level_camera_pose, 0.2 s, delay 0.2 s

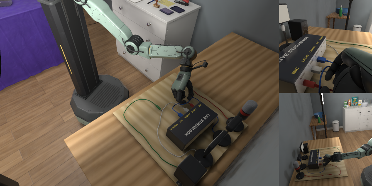R 266 768 582, 34 84 -43, -78 0 -63, 7, tips 22 38 129, 24 75 131, 8 53 89, -13 49 79. Camera 1577, 1 77 64, 100 -1 0
R567692395534584457422500437007t500500500i500500500m500500500r500500500

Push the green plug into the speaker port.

R547690397533586460423500436007t500499500m500500501r500500501
